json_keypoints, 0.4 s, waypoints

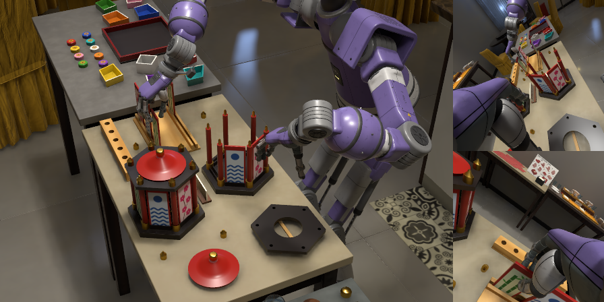R 598 -137 107, 0 1 -100, 100 1 0, 21, tips 15 29 125, 24 65 126, 6 65 125, -10 40 66. L 415 364 223, 0 0 -100, -36 93 0, 96, tips 15 12 123, 21 -106 124, 4 -106 125, -13 -107 122. Base. Camera 1036 1502 1270, -30 -73 -61, -92 39 -2
{"right": {"points": [598.3, -137.9, 226.9, 577.8, -137.4, 106.9, 618.7, -136.8, 106.9], "thumb": [15.4, 29.4, 124.7], "index": [23.6, 65.1, 125.9], "middle": [5.5, 65.4, 125.4], "ring": [-9.9, 40.3, 66.1]}, "left": {"points": [414.8, 364.1, 342.9, 394.6, 418.3, 222.8, 435.9, 309.9, 223.0], "thumb": [15.0, 12.0, 123.1], "index": [21.1, -105.7, 124.2], "middle": [4.0, -106.2, 125.3], "ring": [-12.5, -106.9, 121.5]}, "base": [0.0, 0.0, 0.000]}

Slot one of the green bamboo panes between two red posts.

{"right": {"points": [598.2, -137.6, 227.0, 587.9, -137.0, 107.0, 608.4, -136.7, 107.0], "thumb": [17.5, 44.6, 122.5], "index": [21.1, 55.0, 124.1], "middle": [4.3, 54.8, 122.3], "ring": [-9.9, 40.4, 65.6]}, "left": {"points": [414.6, 363.8, 343.0, 394.4, 418.0, 222.9, 435.7, 309.6, 223.1]}, "base": [-0.1, 0.1, 0.000]}
